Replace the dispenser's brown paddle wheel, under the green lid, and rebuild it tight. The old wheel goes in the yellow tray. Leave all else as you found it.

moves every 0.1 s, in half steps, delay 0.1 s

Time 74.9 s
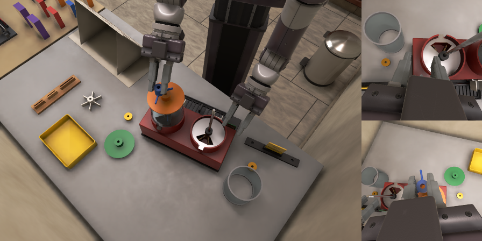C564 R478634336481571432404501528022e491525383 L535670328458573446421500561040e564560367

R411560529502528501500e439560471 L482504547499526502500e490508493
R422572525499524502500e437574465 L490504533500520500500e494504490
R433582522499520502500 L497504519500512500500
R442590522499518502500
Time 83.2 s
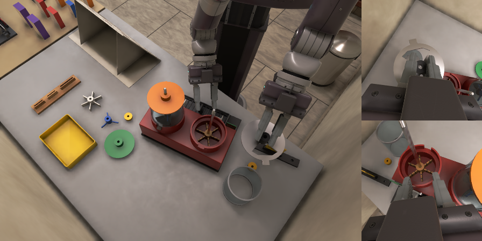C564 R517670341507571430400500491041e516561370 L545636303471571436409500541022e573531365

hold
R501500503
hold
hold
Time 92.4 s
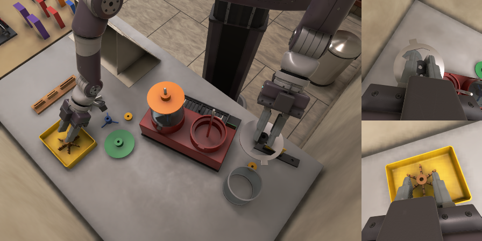C564 R395699334446570454436500576040e449598383 L545636303471571436409500541022e573531366

R539490568500530500500
R540496570502534501500
R539498572502534501500
R541500573502536501500
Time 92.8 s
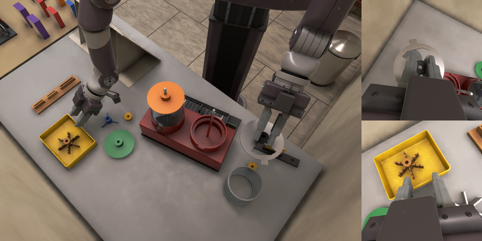C564 R403697349437571467454501589040e452590381 L545636303471571435409500541022e573531366

R542500571502536501500
R541498573502534501500
R540498570500534500500
R540500566500534500500
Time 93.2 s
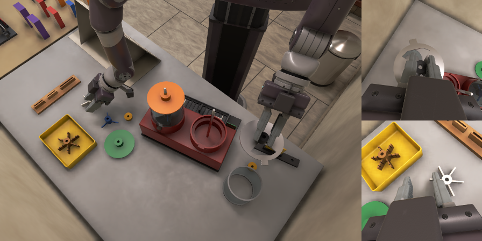C564 R412697364431571484478500598040e457588379 L545636303471571436409500541022e573531366

R532498555502528501500
R524498541502520501500
R514498525502514501500
R506498510
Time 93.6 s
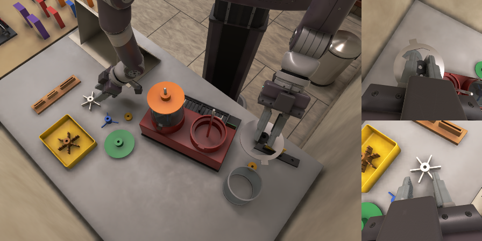C564 R418697374430571498497500600040e460587377 L545636303471571436409500541022e573531366

R503500504
hold
hold
R492502503
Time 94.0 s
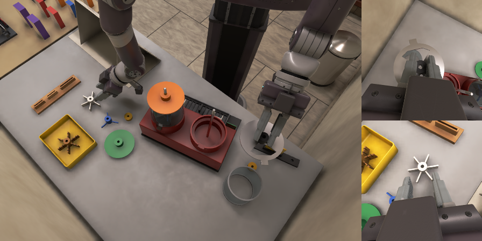C564 R418697375429571499498500600040e461587377 L545636303471571436409500541022e573531366

R479510502
R462522503
R453532503497502501500
R454534501
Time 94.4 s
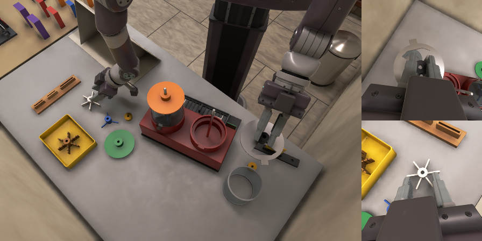C564 R412701375429571499499500600040e458590379 L545636303471571436409500541022e573531366

R463532501
R477522502
R490510502
R497502501
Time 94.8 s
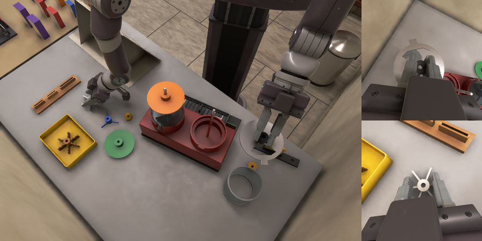C564 R404708375429571499499500600040e454598383 L545636303471571436409500541022e573531366

hold
hold
R502498501500500500472
hold
